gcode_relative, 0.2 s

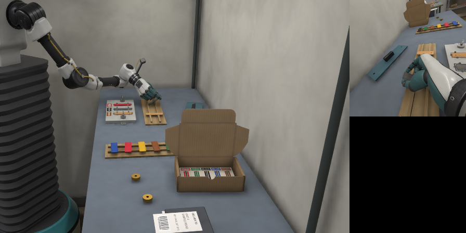R 448 -589 54, 46 -64 -61, -81 -59 2, 11, tips 15 28 124, 15 66 125, 6 43 68, -10 41 61, -21 40 55. Base. Camera -1078 -1493 652, 82 43 -37, 48 -88 3

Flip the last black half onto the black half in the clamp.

G91 G1 X-5.4 Y6.5 Z10.4 A0.0 B0.0 C0.0 S0.0
